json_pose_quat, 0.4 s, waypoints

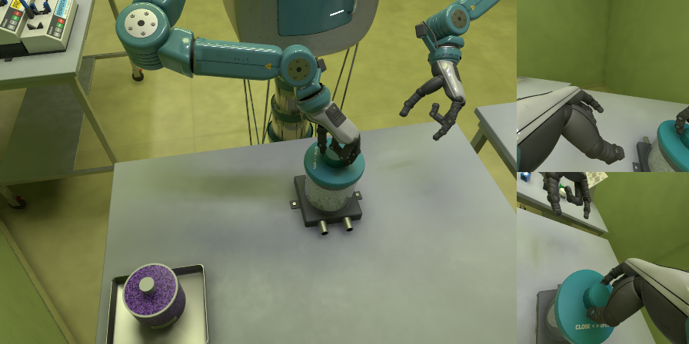R 463 -84 182, 0 -1 -100, 84 55 -1, 26, tips 16 19 124, 20 74 126, 6 45 63. L 462 116 215, 23 -67 -71, -95 -32 0, 50, tips 15 -2 124, 15 -91 125, 7 -44 74. Base. Camera 915 -379 810, -58 16 -80, 29 96 -3
{"right": {"position": [0.463, -0.084, 0.182], "rotation": [0.000, -0.475, -0.880, 0.004], "gripper": 0.026, "thumb": [0.016, 0.019, 0.124], "index": [0.020, 0.074, 0.126], "middle": [0.006, 0.045, 0.063]}, "left": {"position": [0.462, 0.116, 0.215], "rotation": [0.221, 0.751, -0.538, 0.313], "gripper": 0.050, "thumb": [0.015, -0.002, 0.124], "index": [0.015, -0.091, 0.125], "middle": [0.007, -0.044, 0.074]}, "base": [0.000, 0.000, 0.000]}

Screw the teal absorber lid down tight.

{"right": {"position": [0.463, -0.083, 0.182], "rotation": [-0.001, -0.778, -0.629, -0.001], "gripper": 0.010, "thumb": [0.024, 0.054, 0.112], "index": [0.020, 0.038, 0.112]}, "left": {"middle": [0.007, -0.044, 0.073]}}
